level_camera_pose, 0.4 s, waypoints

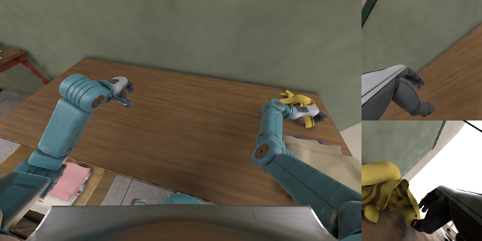R 630 485 342, 69 71 -11, 70 -70 -10, 30, tips 15 24 124, 21 69 125, 4 69 125. L -217 361 372, 0 97 26, 0 26 -97, 50, tips 15 -14 125, 21 -80 125, 5 -80 125. Base. Head 0 55. Camera 1314, 0 82 57, 100 0 0
R658621335569571489570430490030t500500500i500500500m500500500 L446590343500597526500526403050t500500500i500500500m500500500 B500500500 E500500

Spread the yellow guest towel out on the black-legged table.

Rm500499500 L446590343500597526500526403051
